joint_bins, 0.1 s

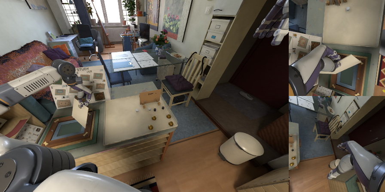R joints 125 30 -81 74 -93 97 -136, 591 -161 543, 0 0 -100, 100 0 0, 96, tips 15 -12 123, 21 106 124, 4 106 125, -13 107 122, -28 104 102. L joints 103 100 -96 107 90 -92 -2, 331 533 184, -53 7 -85, -84 13 53, 0, tips 15 -42 124, 25 -52 125, 7 -54 126, -10 -43 56, -22 -42 51. Torso joints 721. Base. Head 25 41. Camera 126 35 600, 68 32 -66, 42 -91 0

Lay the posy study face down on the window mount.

128 128 128 128 128 128 128 255 128 128 128 128 128 128 128 128 128 128 128 128 128 128 128 126 132 130 123 127 124 143 0 127 128 128 129 126 129 128 128 128 128 128 128 128 128 128 128 128 128 128 128 128
